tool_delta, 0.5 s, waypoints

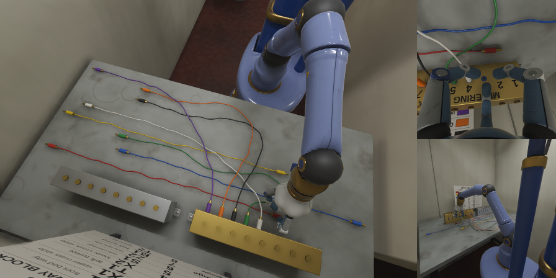R 220 591 -11, -1 93 -36, 66 -27 -71, 24, tips 0 -20 133, 17 10 132, -17 10 132. Base. Camera 676, 2 94 35, 100 -2 0

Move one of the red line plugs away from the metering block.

R514516530493523432501t500500501i501501499m500500500 B500500500
